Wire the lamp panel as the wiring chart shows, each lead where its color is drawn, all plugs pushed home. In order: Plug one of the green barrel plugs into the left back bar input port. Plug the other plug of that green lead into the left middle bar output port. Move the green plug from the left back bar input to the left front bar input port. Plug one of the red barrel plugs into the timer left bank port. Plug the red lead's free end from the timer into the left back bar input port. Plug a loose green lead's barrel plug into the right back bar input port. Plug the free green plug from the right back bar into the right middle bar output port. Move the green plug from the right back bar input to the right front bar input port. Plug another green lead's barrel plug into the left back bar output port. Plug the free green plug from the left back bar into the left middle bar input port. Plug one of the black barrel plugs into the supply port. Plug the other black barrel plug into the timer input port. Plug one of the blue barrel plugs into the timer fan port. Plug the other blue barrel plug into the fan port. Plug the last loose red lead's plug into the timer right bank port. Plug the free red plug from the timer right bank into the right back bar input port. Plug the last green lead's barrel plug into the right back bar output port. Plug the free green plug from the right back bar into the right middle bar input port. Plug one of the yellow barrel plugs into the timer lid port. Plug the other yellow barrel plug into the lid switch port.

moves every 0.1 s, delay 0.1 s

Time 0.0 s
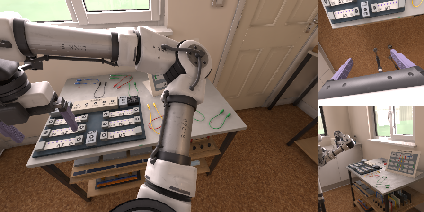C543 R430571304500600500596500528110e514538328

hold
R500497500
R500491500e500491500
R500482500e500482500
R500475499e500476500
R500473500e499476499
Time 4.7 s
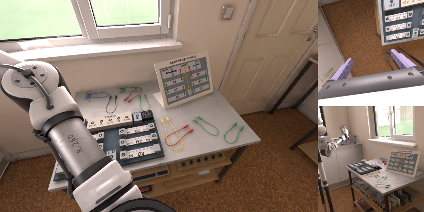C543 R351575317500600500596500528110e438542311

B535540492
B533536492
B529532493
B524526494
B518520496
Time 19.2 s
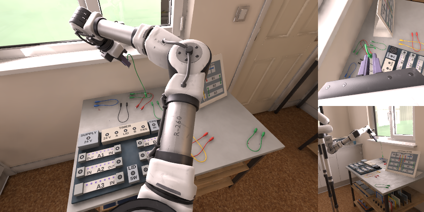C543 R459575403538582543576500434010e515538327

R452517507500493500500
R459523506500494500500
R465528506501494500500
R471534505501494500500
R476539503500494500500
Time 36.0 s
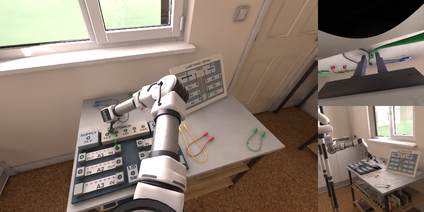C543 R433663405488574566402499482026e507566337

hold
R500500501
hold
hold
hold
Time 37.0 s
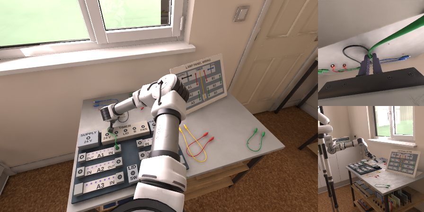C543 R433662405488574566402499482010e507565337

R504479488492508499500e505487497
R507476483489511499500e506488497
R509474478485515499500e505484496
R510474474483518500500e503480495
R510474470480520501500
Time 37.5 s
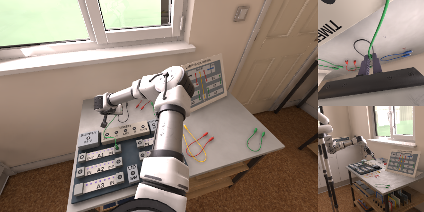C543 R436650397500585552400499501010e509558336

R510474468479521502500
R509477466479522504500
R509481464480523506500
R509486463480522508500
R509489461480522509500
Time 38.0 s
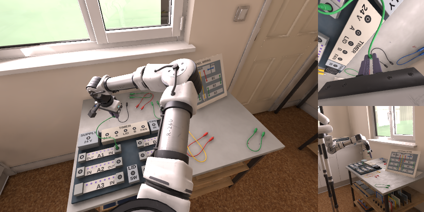C543 R441638379506598518408499538010e514551333

R508494459481522510500
R508498457482522512500
R508500457483522514500
R507499458484522515500
R506499459485522516500
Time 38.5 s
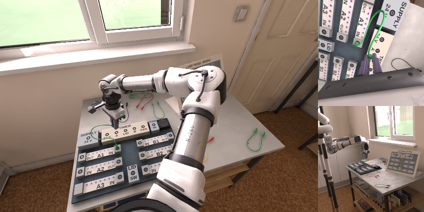C543 R445636358486598488429499571010e530554328

R506499460487522517500
R506499461488521517500
R506500463490520517500
R505503468492517515500
R505507472494514512500e533522471
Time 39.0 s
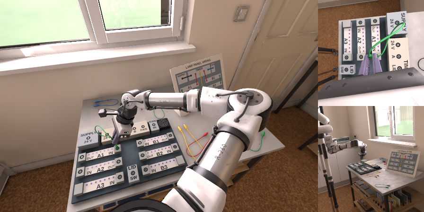C543 R448636339453586480460499592010e553561315

R504511477496510509500e524519477
R504515482498507506500
R503517487499503503500
R502516490
R502513494
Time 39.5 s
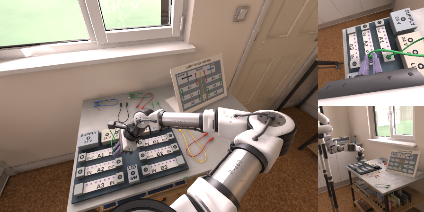C543 R450642329440578483472500596010e564569304

R502509496
R501505498
hold
hold
hold
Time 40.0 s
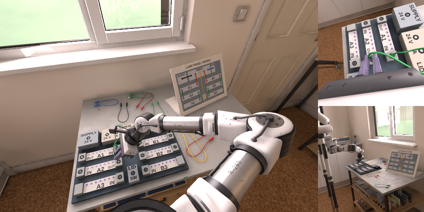C543 R451646327441579483472500596010e565571304

R500500500
R502504500
R503509500
R503510500
R503509500
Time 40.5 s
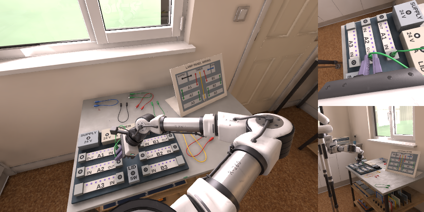C543 R451648327441579483472500596010e565572304

R502508500
R501507501
R500507501
R500507500
R500508500
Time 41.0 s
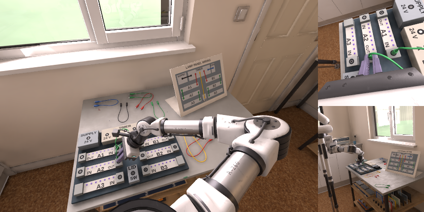C543 R452652328441579483472500596010e565574304

R500509500
R501511501
R501511501
hold
hold
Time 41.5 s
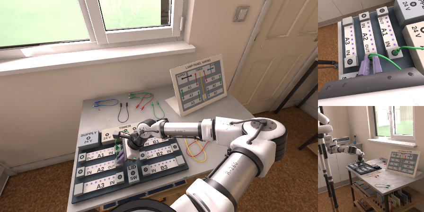C543 R452655328440578482472500596011e565576305

hold
R501503501
R501501501
R501499501e500499500
R501498501
hold
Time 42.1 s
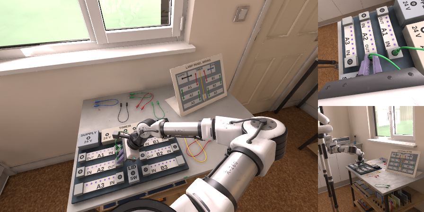C543 R452654327440578482472500596011e565576305

hold
R500500500500500500500
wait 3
R500500500500500500515
hold
hold
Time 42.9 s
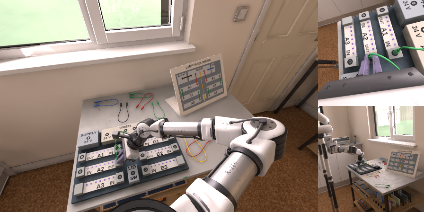C543 R452654327441578482472501596010e564576305

hold
hold
hold
R502498500
R505493502501500500500
R508487503
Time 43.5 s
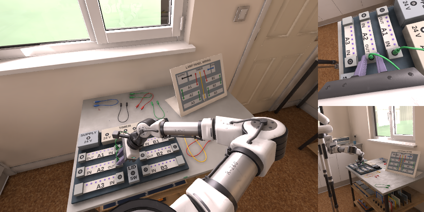C543 R452654327441579482472501596026e565576305

R509481504501498500500
R510473505500495500500
R510463506500491500500
R507456508500487500500e499493500
R500454513500482500500
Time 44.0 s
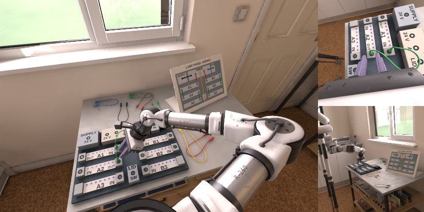C543 R457640330443579478464499593026e567571301

R492459517500479501500
R487468520499479501500
R486481521499481500500
R486497522500484500500
R488511521500488500500
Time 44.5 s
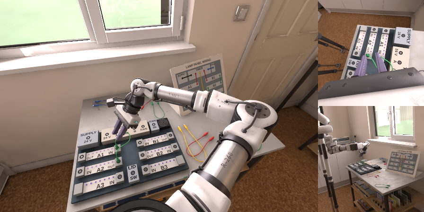C543 R452623339453578460434499576026e558568312

R493521517500493500500
R498527513
R502530509
R503529508
R502526507
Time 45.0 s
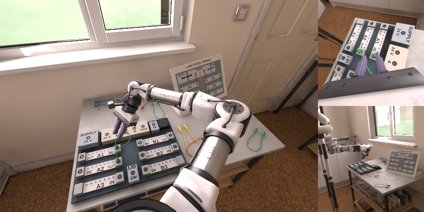C543 R450635347456578456428499569026e549575320

R501520505
R502515504
R502510503
hold
hold
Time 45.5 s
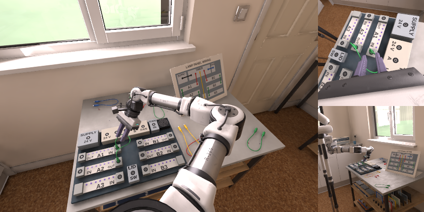C543 R451643349456578456428499570026e548580321

R500500500
hold
R499501499
R498504498500500499500
R496508496
R494513494
R492515492
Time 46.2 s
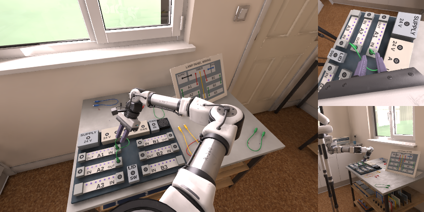C543 R450645348457579456428500570026e547580321

R492516491
R492515491
R493512493
R496508496
R498504498
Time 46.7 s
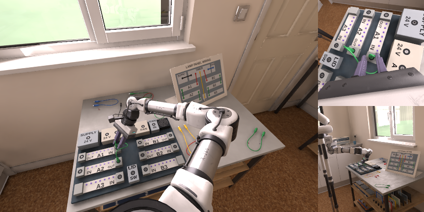C543 R447652344457579456428500570026e546584322

hold
hold
hold
R500501500500500500474
hold
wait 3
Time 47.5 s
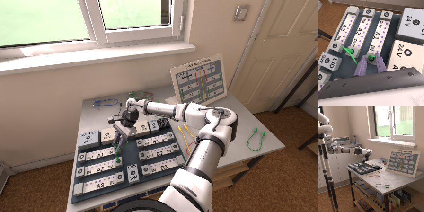C543 R446653344457579456428500570023e545584322

hold
hold
hold
hold
hold
hold
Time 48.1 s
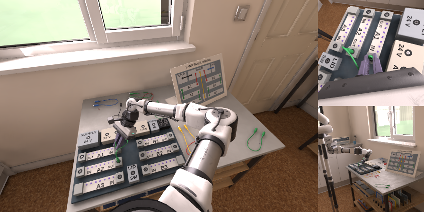C543 R446653344457579456428500570012e545584322

hold
hold
hold
hold
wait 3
R500500500
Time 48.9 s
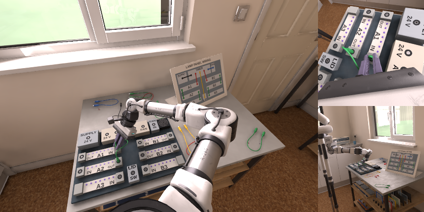C543 R446653344457579456428500570011e545584322

R500498500500500499500
R500495501
R500491501
R501486500e503497498
R501480497500501501500
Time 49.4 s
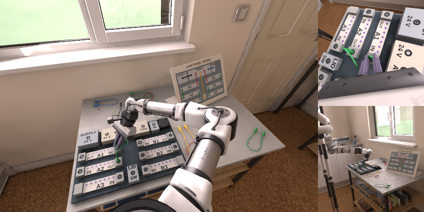C543 R446653343458579456428501569011e545583322

R503479493500502501500
R504478486500504501500
R506477478500505500500
R508477470501507500500
R510480463500509500500
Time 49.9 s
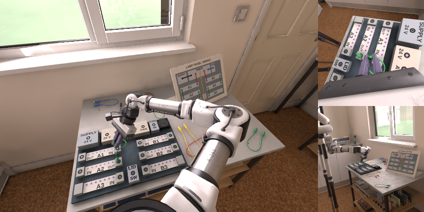C543 R447643339456579457431501572011e551578318

R512486457500510501500
R512493457500509501500
R511502462499508501500e524496471
R509510469499506500500e517501478
R506516477500504500500
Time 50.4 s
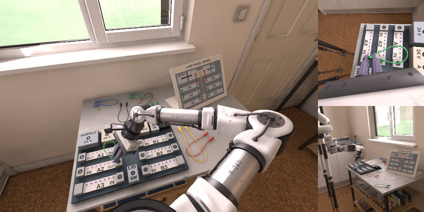C543 R453637318449579466445500583011e565570304

R504518484
R503517491
R502515496
R501512498
R500508499500500500500
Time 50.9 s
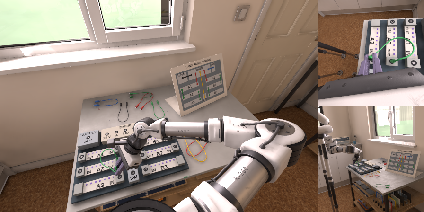C543 R456644310448579468448500585011e568572300

hold
hold
hold
hold
R501503500
R501506500
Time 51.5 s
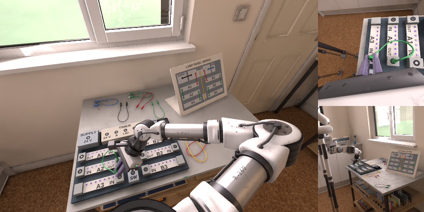C543 R456646310448579467448500585011e568573300

R501507500
R501507500
R501507500
R500506500
R500506500
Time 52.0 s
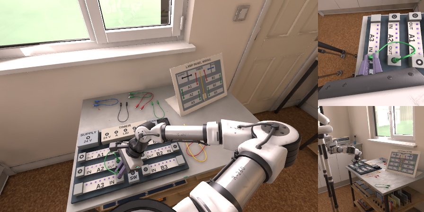C543 R456650310448579467448500585011e568575300

R500507500
R500508500
R500510501
R500511501
R500512501
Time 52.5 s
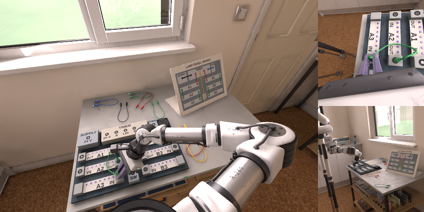C543 R456652310447578467447500585011e567577301

hold
hold
R501505501
R501502501
R500500501e500500500
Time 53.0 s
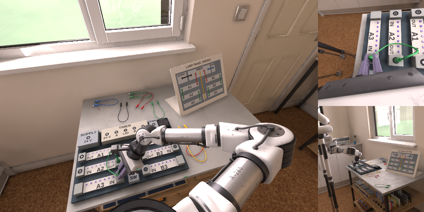C543 R456653310447578467448500585011e567577301

R500499501
R501498501
hold
hold
R500500500
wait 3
R500500500500500500515
hold
hold
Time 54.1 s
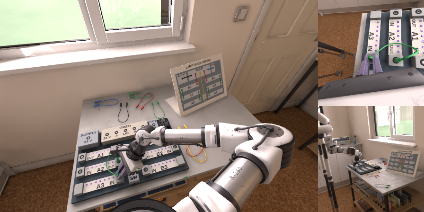C543 R456654310448579468448500585011e567578301

hold
hold
hold
R501498501
R504494503
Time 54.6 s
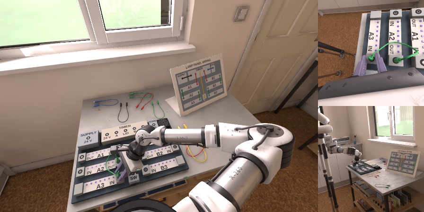C543 R456654310448579468448500585026e567578301

R507489505
R509485507501498500500
R510481508501494500500
R510476511501490499500
R510473513501486499500
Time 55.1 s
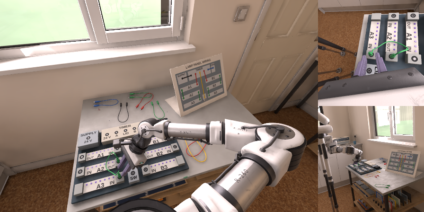C543 R459648313449579467445499583026e569575298

R509472514501481498500
R507472514501476498500e483493522
R505472515502473498500
R505473516502471498500
R505474518503471498500
